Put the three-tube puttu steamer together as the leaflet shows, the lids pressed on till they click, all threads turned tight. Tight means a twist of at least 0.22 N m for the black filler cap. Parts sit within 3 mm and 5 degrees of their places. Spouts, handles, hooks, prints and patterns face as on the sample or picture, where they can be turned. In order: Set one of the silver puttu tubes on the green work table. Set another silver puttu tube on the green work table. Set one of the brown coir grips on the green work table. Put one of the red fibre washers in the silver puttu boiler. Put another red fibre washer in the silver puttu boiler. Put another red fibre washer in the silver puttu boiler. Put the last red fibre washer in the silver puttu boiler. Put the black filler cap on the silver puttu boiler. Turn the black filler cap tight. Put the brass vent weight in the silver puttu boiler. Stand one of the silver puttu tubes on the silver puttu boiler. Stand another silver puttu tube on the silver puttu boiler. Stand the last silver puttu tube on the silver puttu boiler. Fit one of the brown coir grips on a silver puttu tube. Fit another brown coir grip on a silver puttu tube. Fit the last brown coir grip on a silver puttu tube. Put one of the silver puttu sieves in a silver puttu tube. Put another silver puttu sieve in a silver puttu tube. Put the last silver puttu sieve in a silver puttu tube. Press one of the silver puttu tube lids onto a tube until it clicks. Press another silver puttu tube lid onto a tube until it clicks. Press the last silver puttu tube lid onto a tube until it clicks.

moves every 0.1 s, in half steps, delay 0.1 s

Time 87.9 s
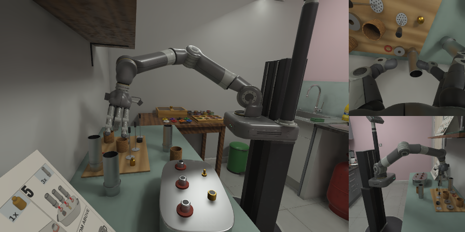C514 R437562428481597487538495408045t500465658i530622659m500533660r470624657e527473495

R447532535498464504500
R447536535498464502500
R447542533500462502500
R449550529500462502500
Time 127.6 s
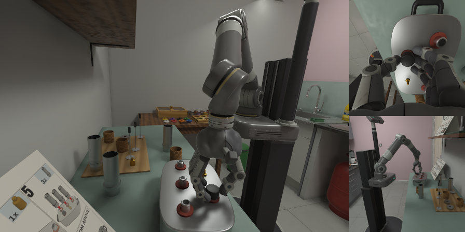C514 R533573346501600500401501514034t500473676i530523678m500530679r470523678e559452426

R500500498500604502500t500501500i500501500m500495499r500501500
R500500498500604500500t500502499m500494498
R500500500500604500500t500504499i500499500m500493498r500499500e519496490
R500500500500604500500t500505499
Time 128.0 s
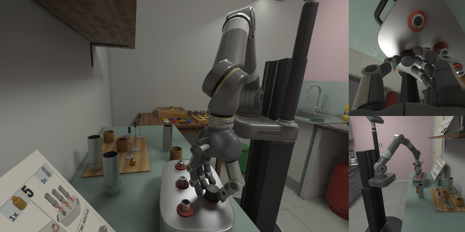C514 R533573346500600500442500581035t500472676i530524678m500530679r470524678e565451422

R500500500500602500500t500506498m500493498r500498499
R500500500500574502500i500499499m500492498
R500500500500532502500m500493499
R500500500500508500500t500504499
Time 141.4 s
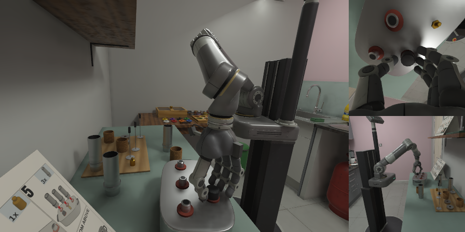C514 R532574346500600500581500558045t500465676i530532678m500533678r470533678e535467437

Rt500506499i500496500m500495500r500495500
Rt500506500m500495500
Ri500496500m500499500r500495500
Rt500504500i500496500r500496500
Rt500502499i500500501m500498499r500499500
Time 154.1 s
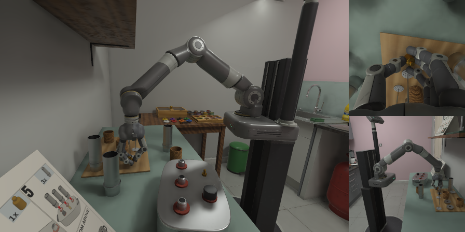C514 R459594421500600500405500470017t500487672i530507674m500527680r470508674e527469465

R500446500t500504499i500503501m500483494r500503501
R500444500t500501500i500504502m500485496r500504502
R500458500t500499501i500505502m500486496r500505502
R500480500t500499501i500505502m500488497r500504502
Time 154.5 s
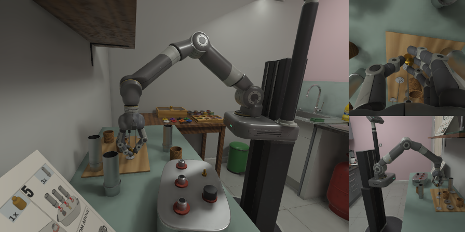C514 R459583421500600500405500470019t500483674i530510675m500525679r470511676e531463466

Rm500490497r500504501
Rt500501499i500503501m500492497r500503501
Rt500501499m500493498r500503501
R512498499t500501499i500502501m500494498
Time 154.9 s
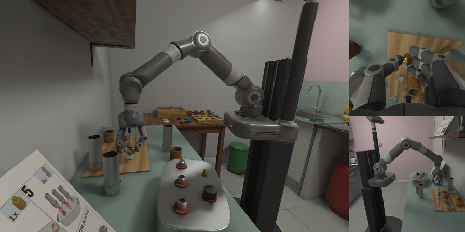C514 R459581421500600500405500470020t500479676i530514677m500522679r470515677e532462466

R532494497t500504499i500501500m500493498r500501500
R551486491t500507497i500499499m500492497r500498499
R565480487t500510497i500497499m500490497r500497499
R572472479502500502500t500510496r500497499
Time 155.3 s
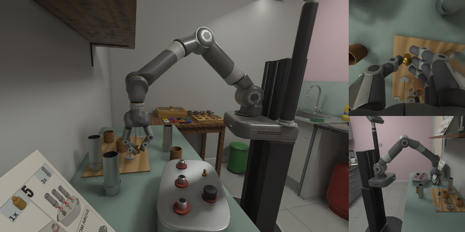C514 R467580419500600499405500470019t500479676i530514677m500521678r470516677e535458466

R573460469t500511496i500497499m500489496r500497499
R574452458500500500500t500509496e552458495
R572448455500500500500t500508497i500499500r500499500e552460495
R572450453t500507498m500488496
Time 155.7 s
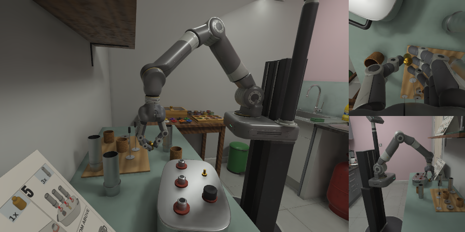C514 R484571412498600500405498470019t500481675i530511676m500522679r470513676e547448464

R575452450500500500500t500506498
R579458448i500501500r500501500
R577464448500500500500t500505498m500490497
R579470444m500491497
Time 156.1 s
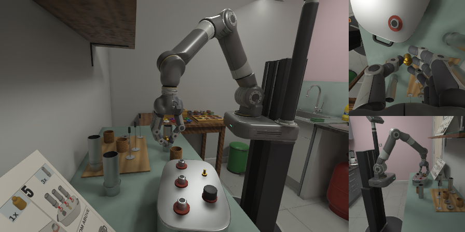C514 R501561400497600500405497470019t500480675i530512676m500522679r470513676e559439461

R579476442500500500500t500504499i500501501m500489497
R578484438500500502500t500506498
R576492436m500488496
R568500435i500499500
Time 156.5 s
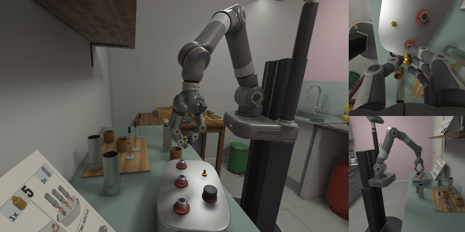C514 R518556387496600500405496470019t500480675i530513677m500522679r470514676e568436457

R560508440m500491497
R551518449t500505499i500500499
R538526460i500501500r500501501
R523522474t500504499
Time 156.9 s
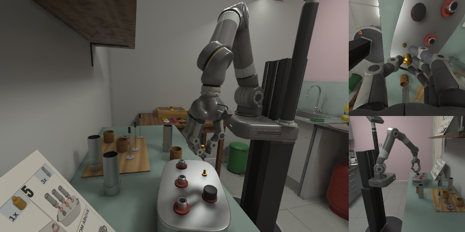C514 R531559374496600501405496470019t500479676i530512676m500522679r470514676e569436451

hold
Rt500504499i500501501m500492498r500501500
R500498502t500503499i500502501m500493498r500501500
Rt500502499
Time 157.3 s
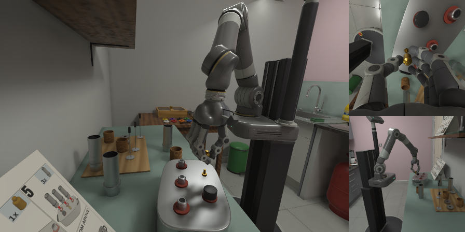C514 R533561372496600500405496470020t500479676i530514677m500522679r470515677e568438448

R500506500m500494498r500502500
R500518500t500502499i500501500
R500526500502500500500t500503499m500493498r500501500
R500526500t500506498i500499500m500492498r500499500
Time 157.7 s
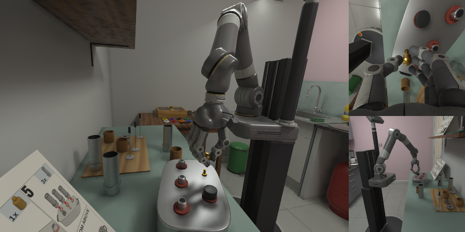C514 R533564372496600501405496470020t500478676i530515678m500521679r470517677e567438447

R500520500t500508497i500498499m500491497r500497499
R500516502t500509497
R502512502t500508497
R502510500t500507498
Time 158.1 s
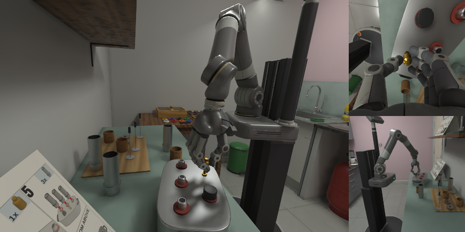C514 R533568372496600501405497470019t500479676i530513677m500522679r470514676e564440445

R500506500t500506498
R500506502
R500506502
R500502500
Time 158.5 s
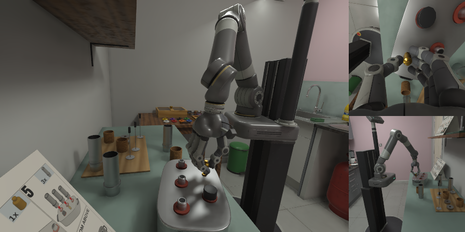C514 R533570372496600501405497470019t500479676i530513677m500522679r470514676e564441445

hold
Rt500505498
hold
R500500500r500501500
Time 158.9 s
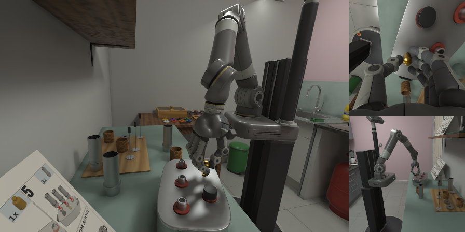C514 R533570372496600501405497470019t500479676i530513677m500522679r470514676e564441444

R500504500t500506498
R500510500r500500501
R500512500t500507498i500499500m500490497r500499500
R500510500
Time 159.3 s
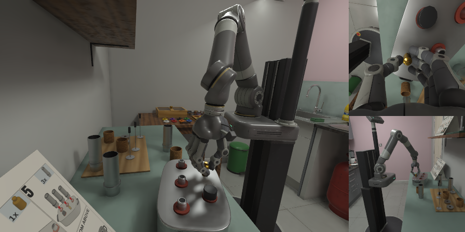C514 R533572372496600501405497470019t500479676i530513677m500522679r470515677e563441444

R500506500
Rt500506498m500491497
Rt500505498i500501500m500492497r500501500
Rt500504499
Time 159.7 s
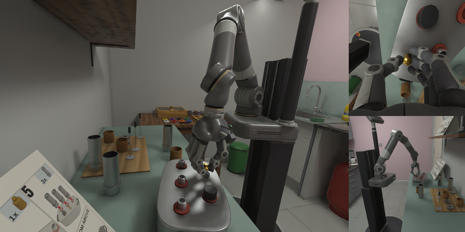C514 R533573372496600501405497470019t500479676i530512677m500522679r470514677e562442443

Rt500503499m500494498
Rt500501500i500499500m500498500r500499500
Rt500499500i500501500m500501500r500501500
Rt500498500i500502500m500502500r500502500
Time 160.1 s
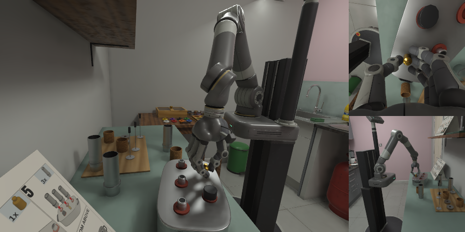C514 R533573372496600501405497470021t500479676i530513677m500523679r470514677e562442443

Rt500497500i500504500m500503500r500504500
Rt500495499i500506500m500504499r500506500
Rt500493500i500512501m500506499r500510501
Rt500494500i500511501m500503499r500509501
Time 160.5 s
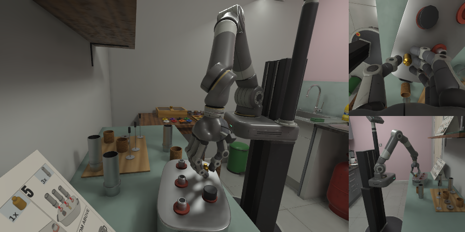C514 R533573372496600501405497470028t500475676i530518677m500526679r470519677e562442443

Rr500507501
hold
hold
R498496500t500499500i500501500
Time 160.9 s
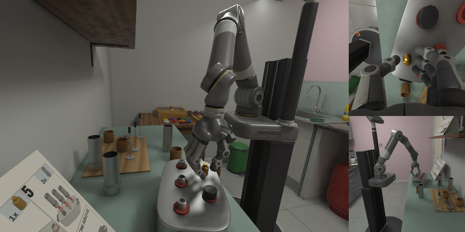C514 R533573372496600501405497470035t500470676i530527678m500528678r470527678e562442443

R496488500e495500507
R498474500e501496512
R498462500e513490513
R496450500500500498500
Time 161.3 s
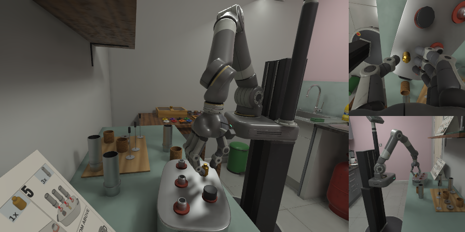C514 R532569372496600501405497470035t500470676i530528678m500528678r470527678e562441445

R488446501498498498500
R470450505492500497500
R453454509485500493500
R433456511477500490500
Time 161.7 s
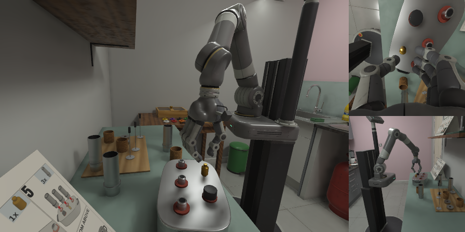C514 R528558372498600497405497470035t500470676i530528678m500528678r470527678e566438450

R417458512473500491500
R409464511471500489500
R404472510469500487500
R400482508467500487500
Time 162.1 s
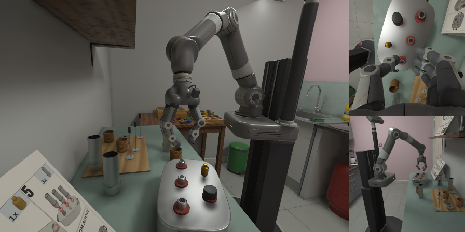C514 R509549374506597476405498470035t500470676i530528678m500528678r470527678e561438460

R398488506467500489500
R400494504469500489500e417560551
R400500504469500489500
R398504504471500491500
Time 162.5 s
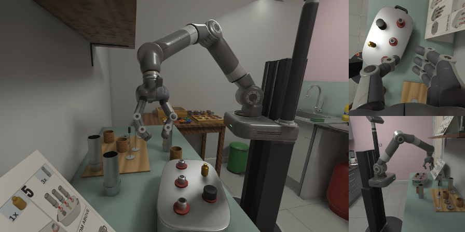C514 R487546375514588454405500470035t500470676i530528678m500528678r470527678e545448471

R400506504475500492500
R402510506485500495500
R408516509
R421524510498502500500
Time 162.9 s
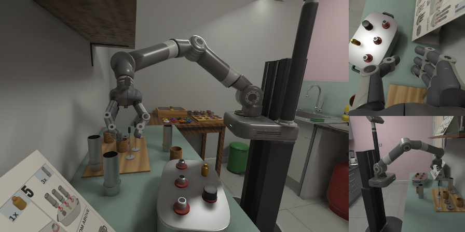C514 R465548376519579442405500469035t500470676i530528678m500528678r470527678e529465475

R437530510
R453536511
R467536511
R484522506
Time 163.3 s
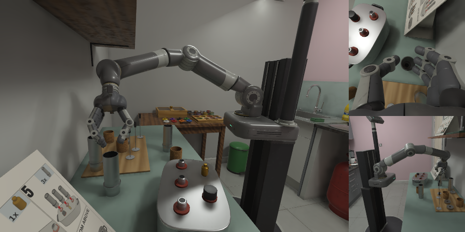C514 R452555379519579441405501470035t500470676i530528678m500528678r470527678e521478471

hold
hold
hold
hold
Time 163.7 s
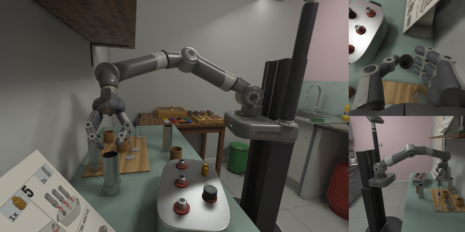C514 R451556379518579441405500470035t500470676i530528678m500528678r470527678e520480470

R500502500t500499500i500501500m500501500r500501500
R500510500t500491500i500509500m500509500r500510500
R500522500t500487500i500514500m500513500r500514500
R502530500t500488500
R502532500r500507500
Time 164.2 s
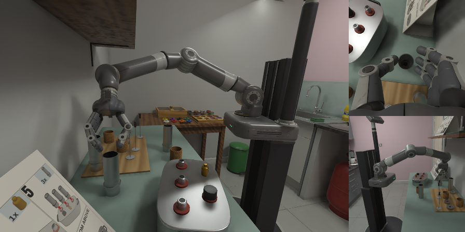C514 R451559379519579441405500470048t500464676i530535678m500535678r470535678e519481471

R500530500
R500528500
R500526500
R500524502
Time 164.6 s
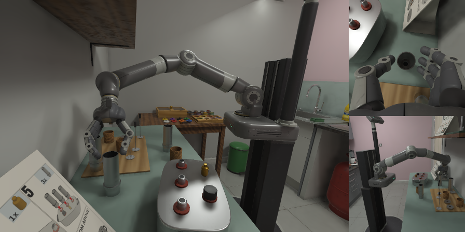C514 R451566379519579441405500470061t500457676i530542678m500541678r470541678e518484471

R500522502
R500520500
R500516500
R500514500
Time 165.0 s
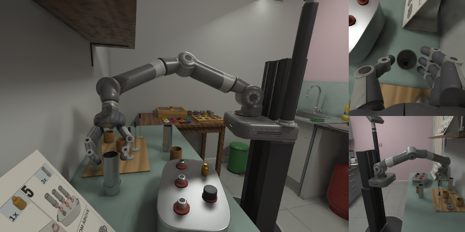C514 R451571379519579441405500470062t500456676i530542678m500541678r470542678e517486471

R500512500
R500510500
hold
hold
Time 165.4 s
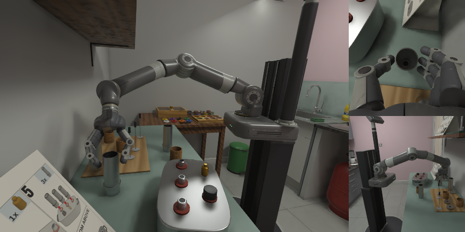C514 R451574379519579441405500470062t500456676i530542678m500541678r470542678e516488471

hold
Rt500509500i500492500m500492500r500492500
Rt500512500i500488500m500488500r500488500
Ri500488500r500489500
Rt500502499i500501500m500500499r500501500
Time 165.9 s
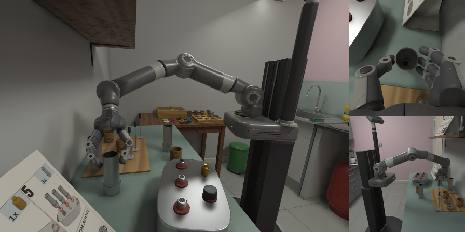C514 R451574379518579441405500470050t500462676i530536678m500535678r470536678e516488471

Rt500504498i500502500m500498499r500502500
Rt500508497i500501499m500496498r500500499
Ri500498499m500494499
Rt500509498i500496499m500491498r500495499
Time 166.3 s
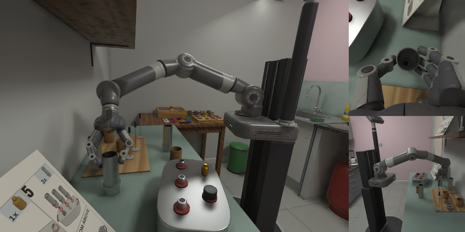C514 R451574379518579441405500470048t500465675i530534678m500536678r470534678e516488471

R500494500
R500484500i500497500
R500468500i500498500m500489498
R502452502t500508498i500498500r500499500
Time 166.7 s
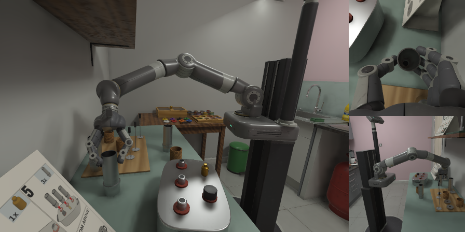C514 R451572379518579441405500470046t500467675i530530677m500536678r470529677e517487471

R500442502t500508499
R500444500
R500458500
R500480500
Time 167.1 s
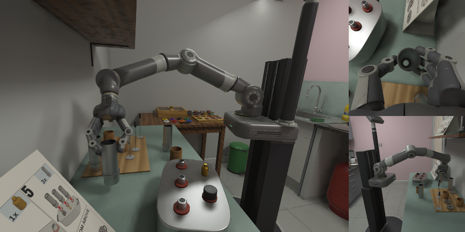C514 R451561379518579441405500470046t500467675i530529677m500536678r470529677e519482470

Rt500509498i500499500m500488498r500498500e498504504
hold
hold
Rt500510498i500498500m500486498r500498500
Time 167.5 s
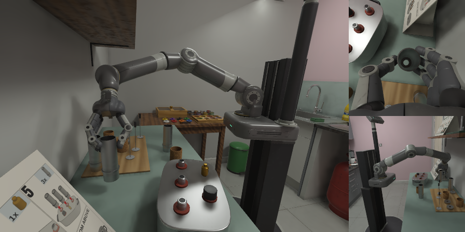C514 R451559379518579441405500470046t500467676i530528677m500536678r470528677e519481471

R512496497
R529486491
R546476481
R559472468502500502500
